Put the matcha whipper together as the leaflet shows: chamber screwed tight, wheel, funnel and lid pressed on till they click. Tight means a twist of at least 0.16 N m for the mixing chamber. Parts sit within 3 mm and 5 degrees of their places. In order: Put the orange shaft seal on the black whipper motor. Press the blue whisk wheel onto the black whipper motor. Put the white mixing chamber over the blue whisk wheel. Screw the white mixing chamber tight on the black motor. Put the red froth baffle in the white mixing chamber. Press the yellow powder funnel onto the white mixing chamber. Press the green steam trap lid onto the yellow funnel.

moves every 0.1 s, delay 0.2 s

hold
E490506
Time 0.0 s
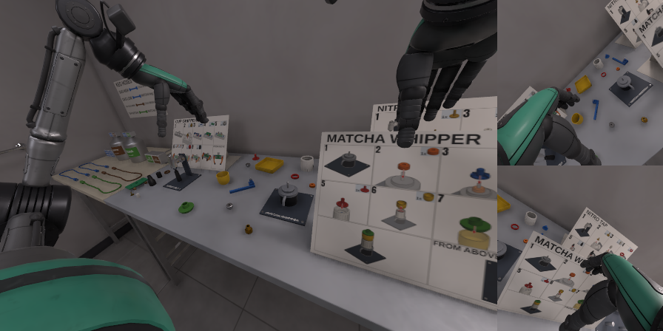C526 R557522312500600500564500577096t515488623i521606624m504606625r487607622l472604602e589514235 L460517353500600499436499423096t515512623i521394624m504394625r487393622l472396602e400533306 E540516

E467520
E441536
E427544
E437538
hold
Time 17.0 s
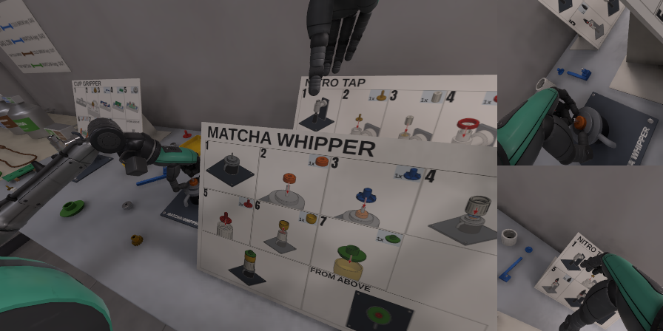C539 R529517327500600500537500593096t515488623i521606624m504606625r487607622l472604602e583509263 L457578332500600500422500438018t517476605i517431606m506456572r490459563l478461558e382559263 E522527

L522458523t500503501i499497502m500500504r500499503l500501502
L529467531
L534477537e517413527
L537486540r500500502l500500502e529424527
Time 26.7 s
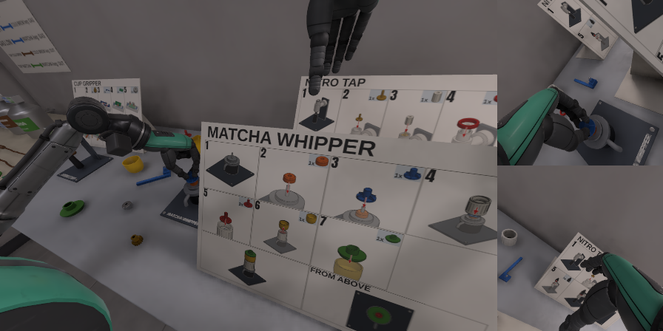C539 R529517327500600500537500593096t515488623i521606624m504606625r487607622l472604602e583509263 L457570332503600500422503438004t515466624i524447625m506447625r490458556l478458551e383561266 E522527

L500509500
L500512500
L500511500
L500512500
Lt502479492i497509496r500499500
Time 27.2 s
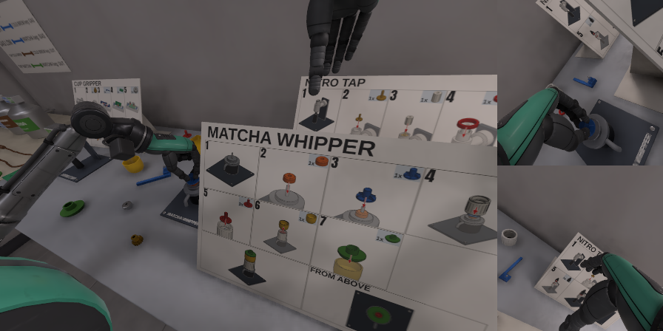C539 R529517327500600501537499593096t515488623i521606624m504606625r487607622l472604602e583509263 L457572332503600501422503438004t515466624i524447625m506447625r490458556l478458551e384562265 E522527

hold
hold
L499507500t502484495i498507497m500508496
L499502500t501495499i500502499m500503499
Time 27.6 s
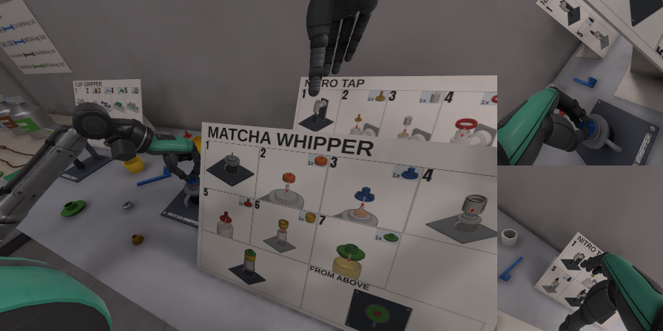C539 R529517327500600501538499593096t515488623i521606624m504606625r487607622l472604602e583510263 L457572332503600501422503438004t515466624i523447625m506447625r490457556l478458551e383562265 E522527

L500501500t500501500i500499500m500499500
Lt500502500i500499500
Lt500502500i500498500m500498500
Lt500502500i500498500m500497500
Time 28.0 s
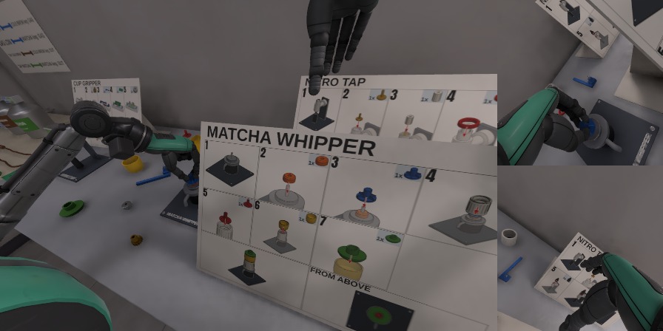C539 R529517327500600500537500593096t515488623i521606624m504606625r487607622l472604602e583509263 L457571332503600500422503438008t515468624i524445625m506446625r490457556l478458551e384562265 E522527

Lt500505500i500492500m500492500r500501501l500501501
Lt500509500i500485500m500486499r500500503l500500503
Lm500488500r500501504l500501504
Lt500504500i500493500m500493500r500501503l501502506
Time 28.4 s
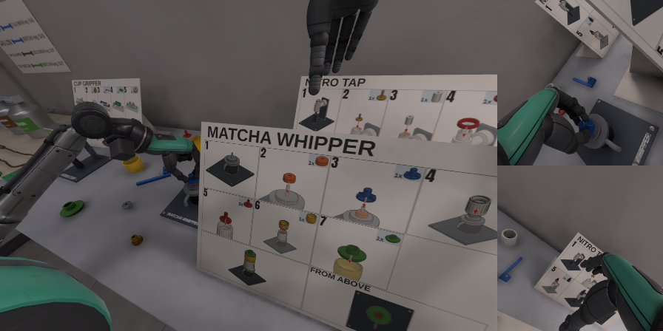C539 R529516327500600500537500593096t515488623i521606624m504606625r487607622l472604602e583509263 L457572331503600500422503438020t515473624i524438625m506438625r490458557l478458552e384562265 E522527

Lt500499500i500499500r500502506
Li500501500l500501502
Lt500498500r500501505l500500502
Lr500500502
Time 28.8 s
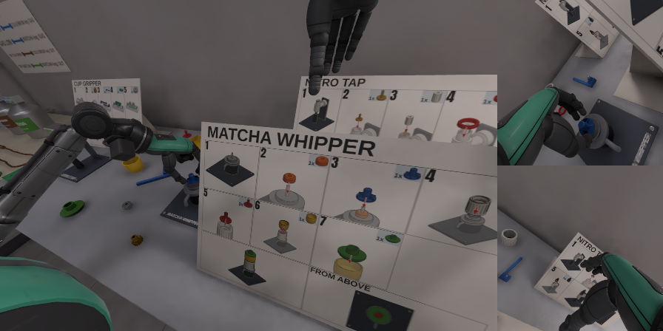C539 R529517327500600500537500593096t515488623i521606624m504606625r487607622l472604602e583509263 L457572332503600500422503438030t515476624i524431625m506431625r490460564l478460558e384562265 E522527

hold
hold
L500488500l501501501
L501477503500499500500t500504500i500496500m500496500
L506470514500497500500t500509500i500491500m500491500
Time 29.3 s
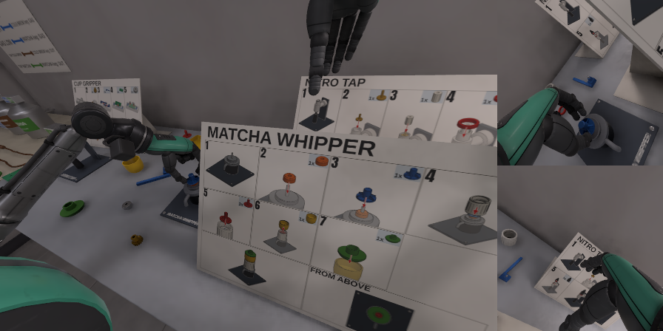C539 R529517327500600500537500593096t515488623i521606624m504606625r487607622l472604602e583509263 L457572331503600500422503438029t515475624i524431625m506431625r490460566l478460559e384561265 E522527

L512471526500496500500t500514500i500486500m500486500
L518481538500495501500t500517500i500483500m500483500
L521494545500494501500t500518500i500483500m500483500
L521501548501494500500e518411520
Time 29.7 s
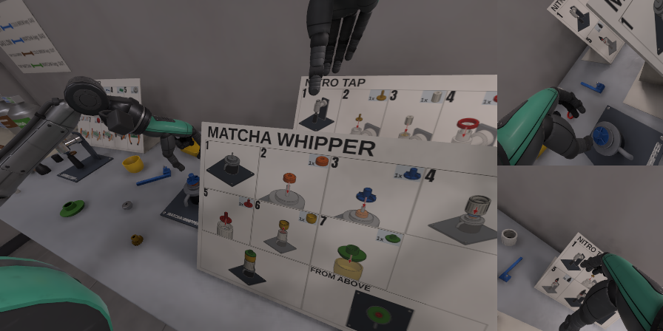C539 R529517327500600501538500593096t515488623i521606624m504606625r487607622l472604602e583509263 L460560339503600500424502435051t515486624i524420625m506420625r490460566l479461560e382540274 E522527

L521503549501494500500e531429525
L523504549501495499500
L524504550501495499500
L524504549501494499500
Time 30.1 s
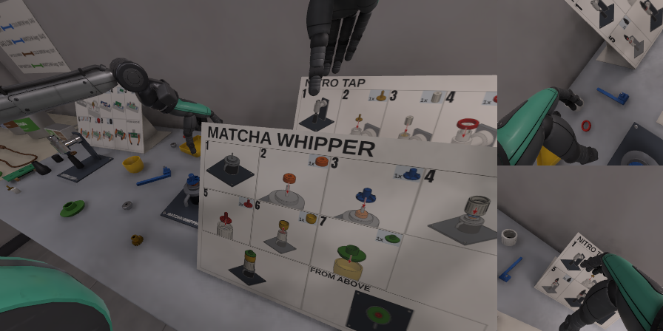C539 R529517327500600501538499593096t515488623i521606624m504606625r487607622l472604602e583509263 L469561358500600499430500429080t515501624i524406625m506406625r490460566l479461560e393509284 E522527

L524504549501494500500
L523508547501494500500
L521514544501495500500
L515523531501496500500
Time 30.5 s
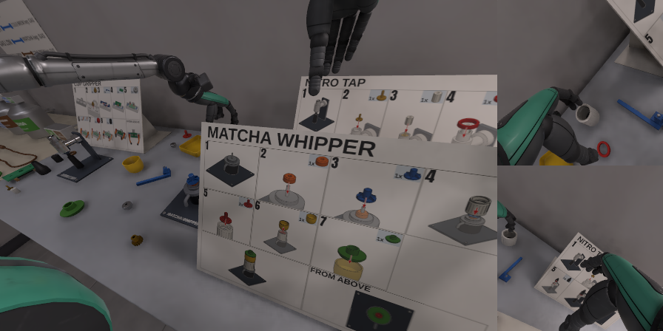C539 R529517327500600501538500593096t515488623i521606624m504606625r487607622l472604602e583509263 L478562378500600499436499423080t515501624i524406625m506406625r490460566l479461560e411502297 E522527

L508528518501497500500
L502520507
L500509502
hold
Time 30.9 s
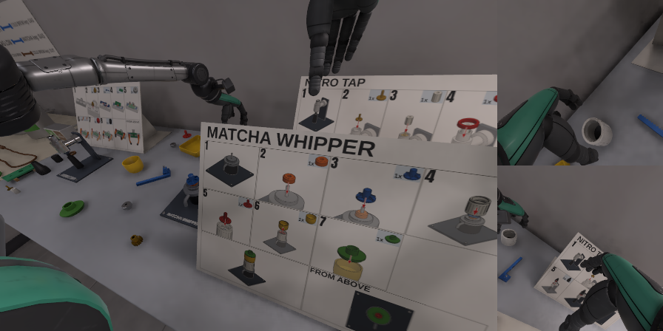C539 R529517327500600500538500593096t515488623i521606624m504606625r487607622l472604602e583509263 L483571389500600499440499420080t515501624i524406625m506406625r490460566l479461560e420505304 E522527

L500500499501499500500
hold
hold
L498509500t500496500i500504500m500503500
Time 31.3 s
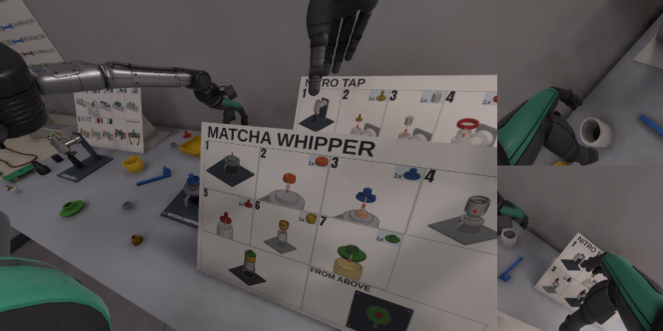C539 R529517327500600500537500593096t515488623i521606624m504606625r487607622l472604602e583509263 L483572389500600500441500419080t515501624i524406625m506406625r490460566l479461560e420505304 E522527

L496518501t500494500i500506500m500505500
L496524500t500494500m500505500
L498523500t500496500m500502500
L499519500t500487500i500507500m500506500r500500498l500499498
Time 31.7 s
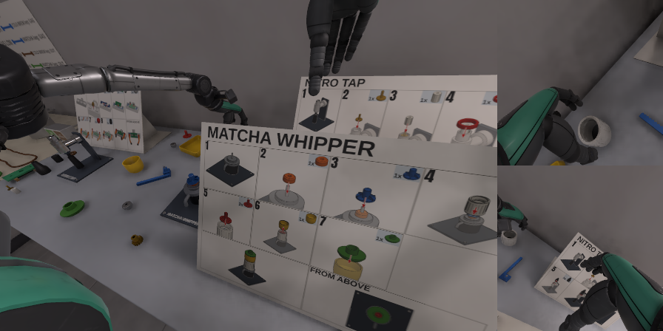C539 R529517327500600500537500593096t515488623i521606624m504606625r487607622l472604602e583509263 L482577390500600500441500419072t515497624i524410625m506409625r490460566l479461560e420507305 E522527

L500514500t500495500i500505500m500505500r500500501l500499500
L500507500t500497500m500505500r500500501
Lt500493500i500505500m500504500r499500500l500501500
Lt500501500i500501500m500501500r499500500l500501500
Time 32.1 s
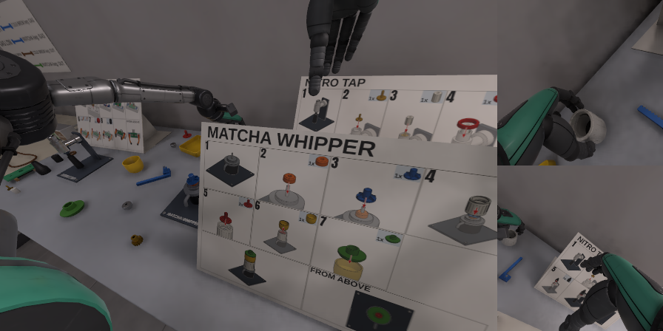C539 R529517327500600500537500593096t515488623i521606624m504606625r487607622l472604602e583509263 L482584390500600500441500419058t515488624i524416625m506415625r490460565l479460559e420509306 E522527

Lt500499500i500502500m500502500
Lm500505500r500500501
hold
Lm500505500
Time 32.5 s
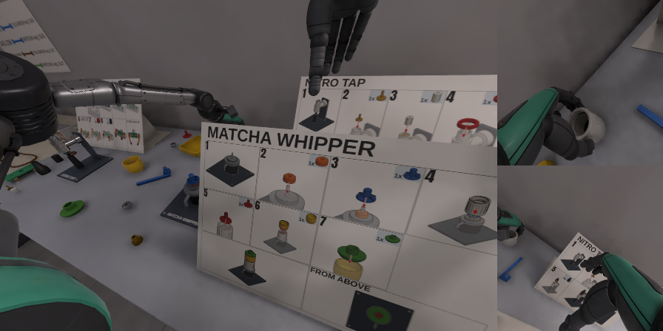C539 R529517327500600500537500593096t515488623i521606624m504606625r487607622l472604602e583509263 L482584390500600500441500419054t515487624i524418625m506418625r490460566l478461559e420509306 E522527

Lt500499500m501500500
Lt501488499i500506500m500504499r500500498l500499499
Lt501477496i499511499m500509498r500500497l501500497
L500498500t502471493i499514498m499514496l501499497
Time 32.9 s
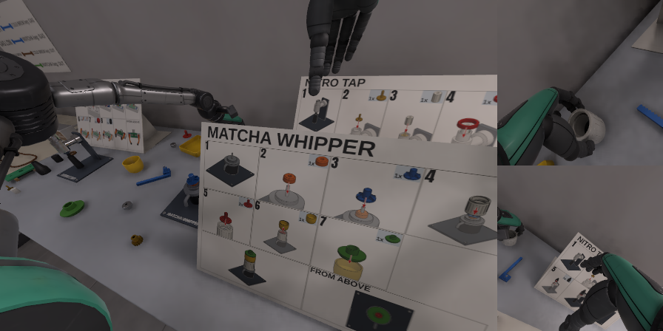C539 R529517327500600500537500593096t515488623i521606624m504606625r487607622l472604602e583509263 L482584390500600500441500419052t515487624i524419625m506421625r490460566l478461559e420509306 E522527

L500487499t502473494r500500497
L499474497500499500500t502472494i498516498m500517496r500500497l501499498
L496461489500497500500l500500498
L491456478500496500500t502472493m500516496r500500497l500500498
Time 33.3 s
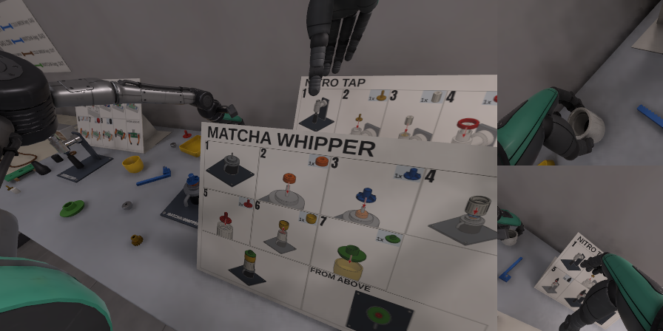C539 R529517327500600500537500593096t515488623i521606624m504606625r487607622l472604602e583509262 L482581389500600500441500419047t515484624i524421625m506422625r490460563l479460556e420508304 E522527

L486457467500495500500t502471493l500500498e475474471
L482464460499494500500m500515496r500499497l500499498e471478467
L480472455499494500500e468484464
L478478452499494500500r500499498l500499498
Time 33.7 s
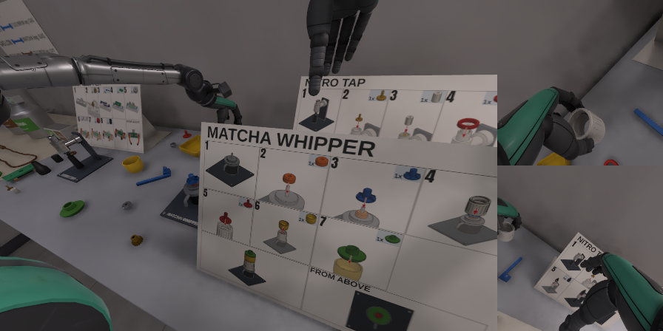C539 R529517327500600500537500593096t515488623i521606624m504606625r487607622l472604602e583509263 L478565380500600501446501416047t515484624i524422626m506423625r490460560l479460554e410498294 E522527

L477484450499494501500
L476488449499494501500
L477489448499495501500r500499499l500499499
L477488449499495500500
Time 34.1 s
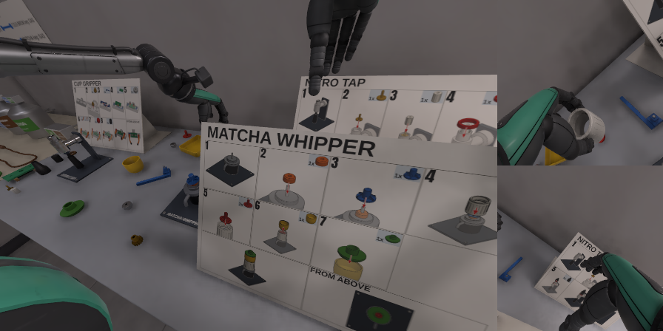C539 R529517327500600500537500593096t515488623i521606624m504606625r487607622l472604602e583509263 L469557361500600501453501412047t515484624i524422626m506422625r490459557l478459552e395498278 E522527

L480488452499495501500e472525466
L482489455498495501500t501471493r500499499e483503459
L484500463498496501500e492489459
L488515473499496501500
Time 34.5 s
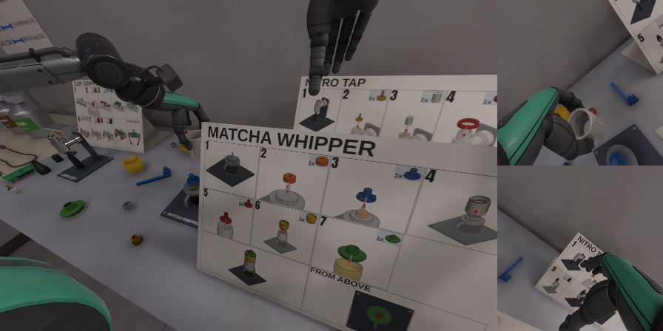C539 R529517327500600500537500593096t515488623i521606624m504606625r487607622l472604602e583509263 L461552341501600502459502409047t515484624i524422626m506422625r490458556l478458551e383507263 E522527

L493520484499497501500
L497512494
hold
hold
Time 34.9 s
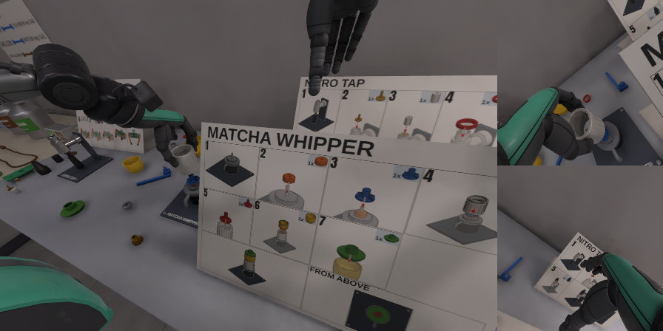C539 R529517327500600500537500593096t515488623i521606624m504606625r487607622l472604602e583509263 L457557331500600501464501407047t515484624i524422626m506422625r490457556l478458551e382504254 E522527

L500500499
L501501498
L502504499
L502508499
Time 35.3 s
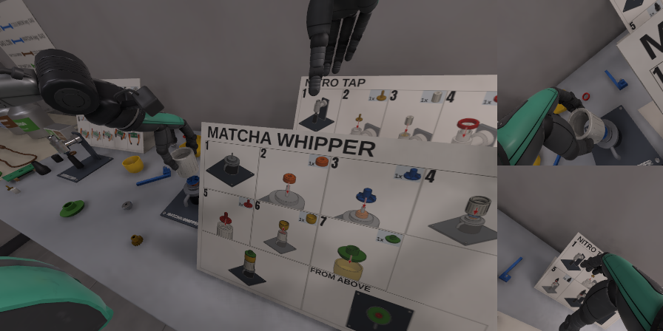C539 R529517327500600500538500593096t515488623i521606624m504606625r487607622l472604602e583509263 L457557331500600500464500407047t515484624i524422626m506422625r490457556l478458551e382504254 E522527

L501513499
L500514500
L499515500
L500514500
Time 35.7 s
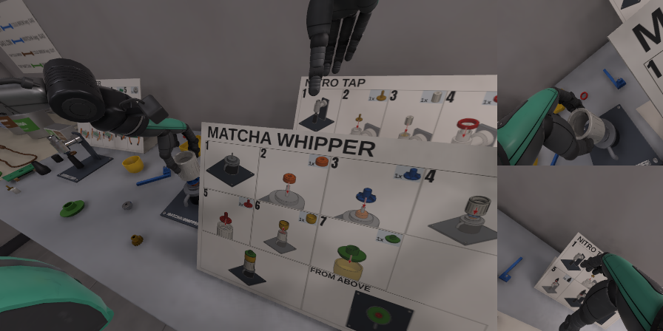C539 R529517327500600500537500593096t515488623i521606624m504606625r487607622l472604602e583509263 L458561331500600500464500407047t515484624i524422626m506422625r490457556l478458551e382504255 E522527

L500514499
L500511499
L500508500
L500505501
